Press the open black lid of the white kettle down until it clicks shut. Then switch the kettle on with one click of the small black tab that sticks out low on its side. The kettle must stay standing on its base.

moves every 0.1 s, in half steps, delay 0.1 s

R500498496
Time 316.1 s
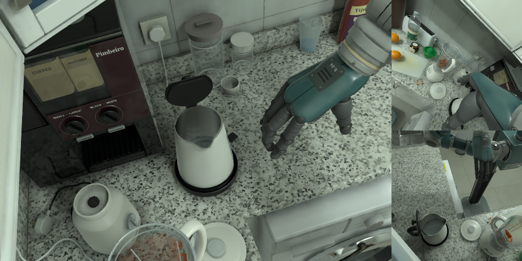C552 R536619333500600500404500472096t515488623i521606624m504606625r487607622l472604602e595622393

Rt507504501i500503499m500501500
Rt537527501i501509496m500509499r500504499
Rt557557487i503525486m500522495r499513495l497504497
Rt548581466i505530479m500538483r497528485l494509493
Rt508585454i504527478m500534480r496530480l490516486
Rt485559465i503515485m501520484l491516485
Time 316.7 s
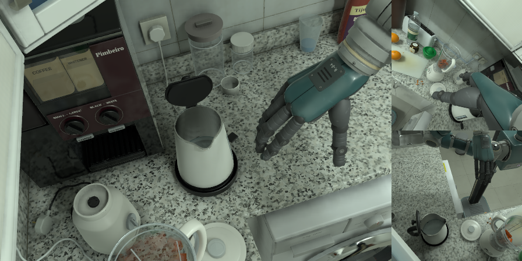C552 R536618333500600500404500472062t579558602i525632609m504639614r485629612l468609599e595622393

R501500498t480529482i501505495m501508492r498509492l495507493
Rt489509496i501503497m500501499l498502497
Rt495497506i501494506m500476517r500488510l499498501
Rt492489513i502482514m500418518r503439521l502474513
Rt484483516i502475517m501394477r506402492l511434504
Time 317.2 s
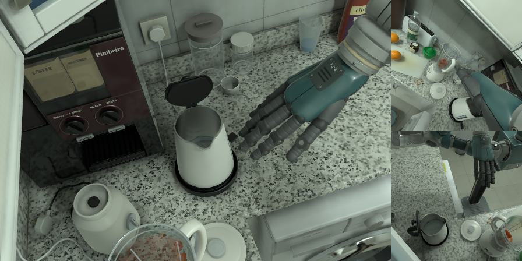C552 R536619334500600500404500472027t559600578i527639602m504645610r483640603l462617592e595622393

Rt475485512i502485510m501424442r506416449l516424470
Rt478490505i501492504m501473447r503461440l511453450
R500498496i500496502l507487464
Ri500493503m500500493
Rl501501495
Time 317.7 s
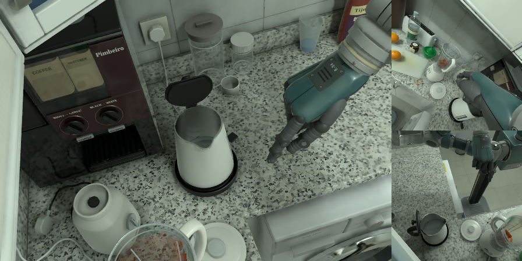C552 R536618333500600500404500472000t532583595i529614620m506540566r490538560l478536558e595622393

R499502504500502500500i500497501m500500499l501500498
R498506516500504500500l500500498
R495512539500510500500l500501499
R493516560500514500500l500501499
R490522578500520500500
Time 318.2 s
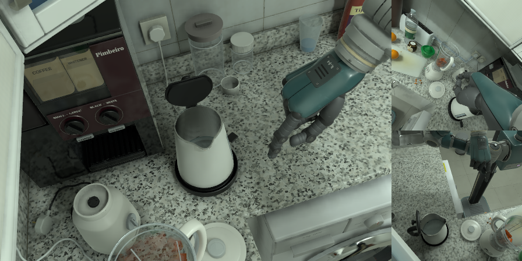C552 R535620339500600500403500477000t533578595i529610621m506540564r490538559l478537555e601625392

R486526589500522500500
R484528595502522501500
R484528595502522501500
R486528595502524501500
R484528595502524501500
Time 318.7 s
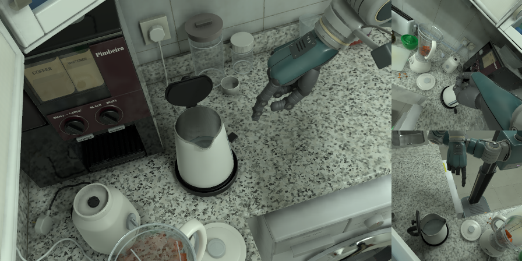C552 R531627362500600499400500495000t533578595i529610621m506540564r490538559l478537555e614631389

R483528597502524501500
R481528596502524501500
R479528595502522501500
R477528596502522501500e497506501
R470528596502520501500
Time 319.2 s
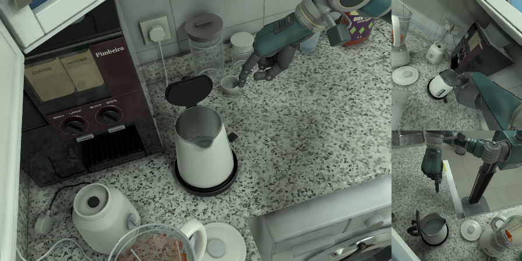C552 R527634387500600499401500514000t533578595i529610621m506540564r490538559l478537555e618633387

R464528595502516501500
R459526591502510501500
R458522584502506501500
R462516567
R471510546
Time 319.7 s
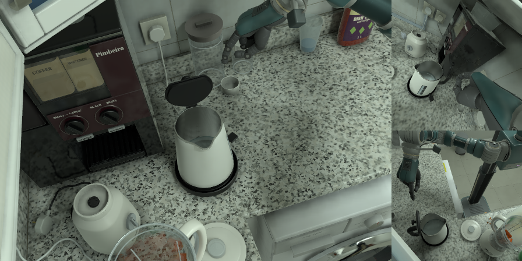C552 R519641408500600499403500525000t533578595i529610621m506540564r490538559l478537555e613633389

R482504523
R493500508
hold
hold
hold
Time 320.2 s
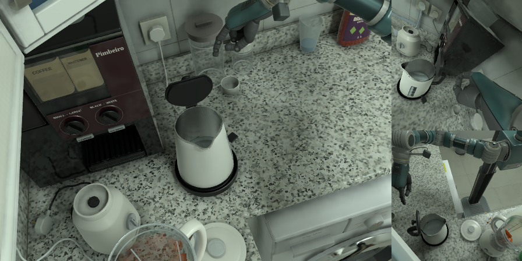C552 R515642415500600500403500525000t533578595i529610621m506540564r490538559l478537555e610632390

hold
R498500495
R499498493
hold
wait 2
R488506491
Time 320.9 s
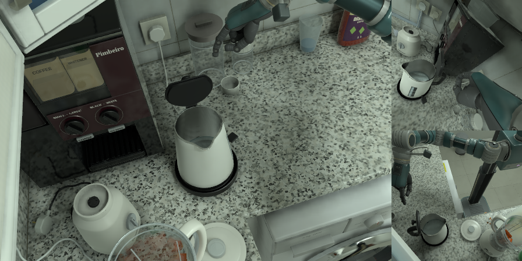C552 R515642415500600500403500525000t533578595i529610621m506540564r490538559l478537555e610632390

R475514481
R460526471
R453532462
R462530450
R481524441e497508501
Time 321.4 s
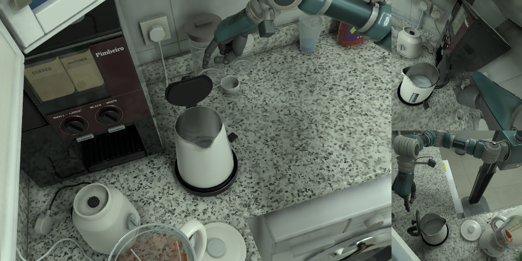C552 R508648409500600500403500525000t533578595i529610621m506540564r490538559l478537555e607632391

R500516440
R510514442
R516520438
R519530432
R519540432
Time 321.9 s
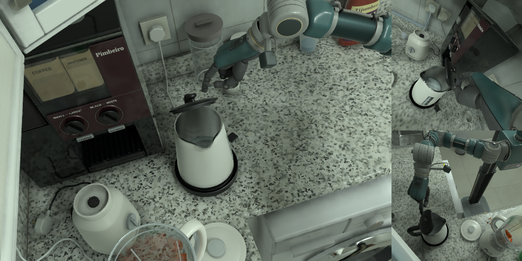C552 R508653395500600500403500525000t533578595i529610621m506540564r490538559l478537555e610633390

R516548439e524510494
R510554459e519512495
R504554478e514510497
R501546492e510506497
R500536496
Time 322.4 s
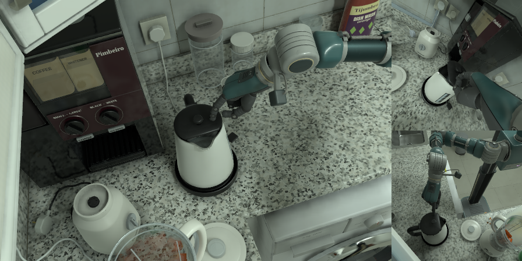C552 R511666384500600500403500525000t533578595i529610621m506540564r490538559l478537555e616635388

R501532498
R501538498
R498544499500500494500
R496546499i499496502
R494544500
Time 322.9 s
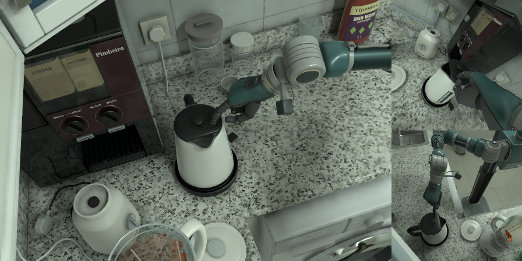C552 R513670384493600501403493525000t533578595i530617618m506540564r490538559l478537555e620636387

R490538498i498490504
Ri498487506
Ri498486506
Ri498484507
R496526500i498483507
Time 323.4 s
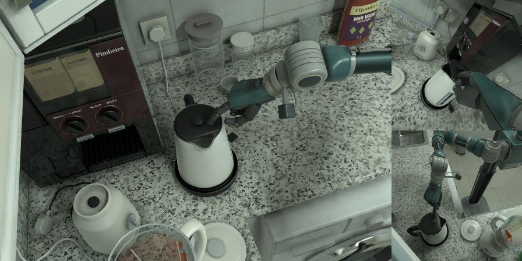C552 R512670384490600501404490525000t533578595i529620617m506540564r490538559l478537555e620637386

R496512500i498482508
R497490503i499480508e476486512
R500464506i498480507e471484512
R513456527i498482505e484488507
R533466558i499492502e510492496
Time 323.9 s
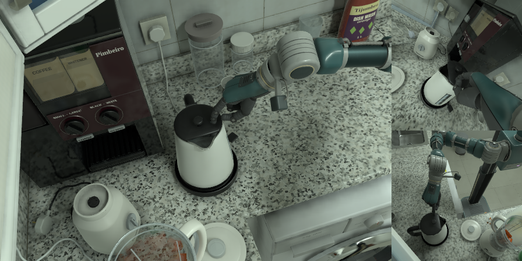C552 R511665386498600500403498525000t533578595i527599625m506540564r490538559l478537555e617636388

R547496581i501508498e529506488
R549524588i501511497e535516484
R538556573i501509497e525524486
R519580549i501504498
R507602525
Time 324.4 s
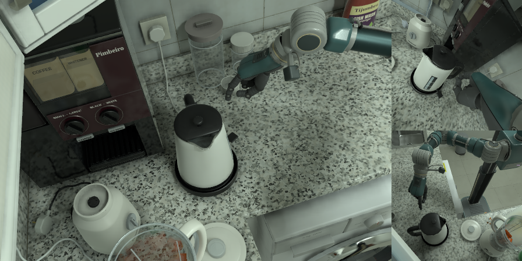C552 R521673405500600500403500525000t533578595i529609622m506540564r490538559l478537555e625639384

R501606509i500501500
R502602501e507528494
R501594498e499528497
R499576497e496524499
R497554497e496514500
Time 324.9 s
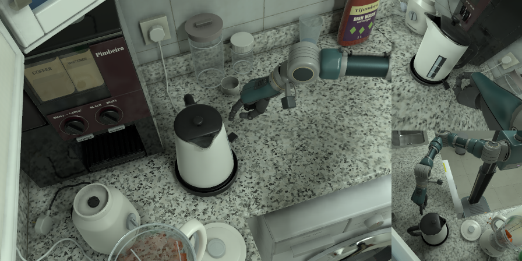C552 R522697407500600500403500525000t533578595i529610622m506540564r490538559l478537555e626645383

R498530495e496510500
R499514497
hold
hold
hold
R500510496
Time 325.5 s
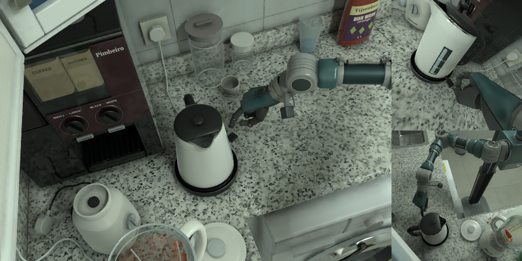C552 R522701407500600500403500525000t533578595i529610622m506540564r490538559l478537555e626646382

R500522496
R499538497
R499544497
R499542497
R500532496e494518500
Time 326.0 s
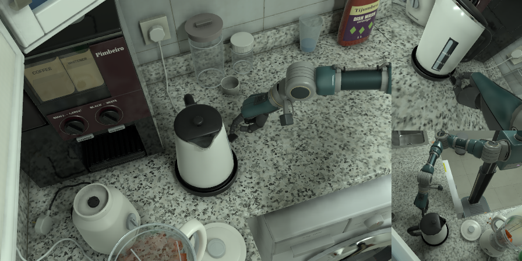C552 R522709406500600500403500525000t533578595i529610622m506540564r490538559l478537555e625648382

R499524497
R500522496
R501522498
R499522497
R499514497
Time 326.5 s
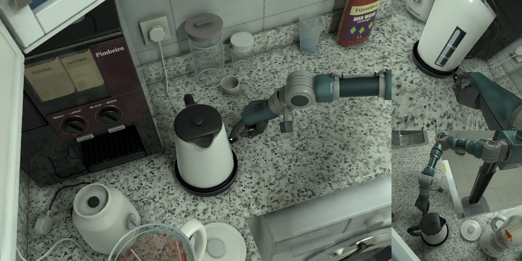C552 R522714406499600500403499525000t533578595i529610621m506540564r490538559l478537555e625651382

hold
hold
Ri500498501
hold
R499502497i500498500
R499490497
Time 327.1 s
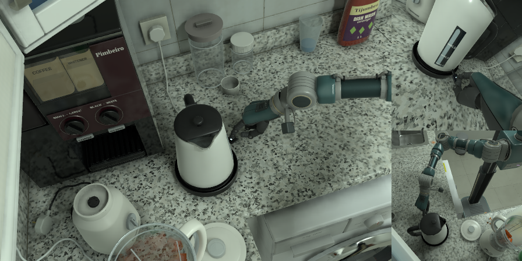C552 R522714406497600500403497525000t533578595i529610621m506540564r490538559l478537555e625651382

R500464500
R504432501e503476503
R513410512i500501500e509478499
R523404529e512474498
R532408543e512476496
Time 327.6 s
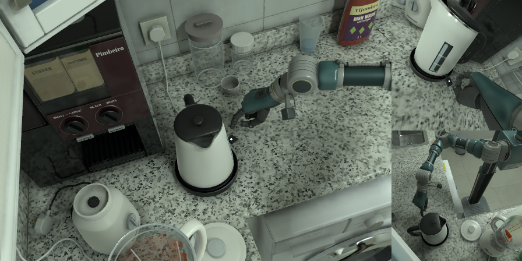C552 R523701408500600500403499525000t533578595i529610621m506540564r490538559l478537555e626647382

R533418546e510480497
R526434536e505490498
R517454526e499492502
R509472514
R504488506
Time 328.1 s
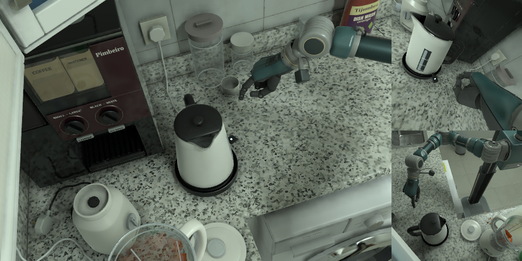C552 R530685418500600500403500525000t533578595i529610621m506540564r490538559l478537555e629643381

hold
hold
hold
hold
hold
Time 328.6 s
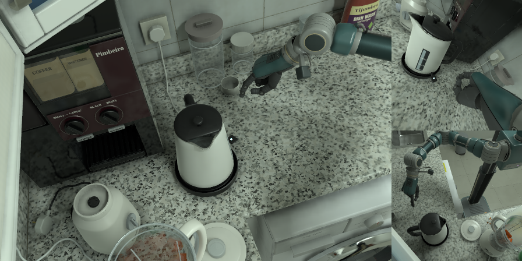C552 R530684419500600500403500525000t533578595i529610621m506540564r490538559l478537555e630642381

hold
hold
hold
hold
hold
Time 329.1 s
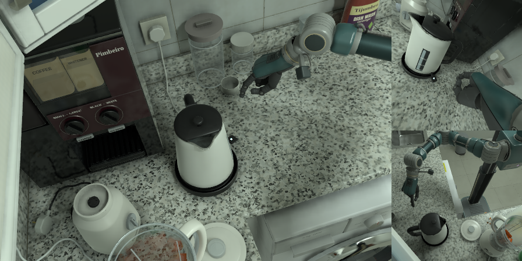C552 R530684419500600500403500525000t533578595i529610621m506540564r490538559l478537555e630642381

done
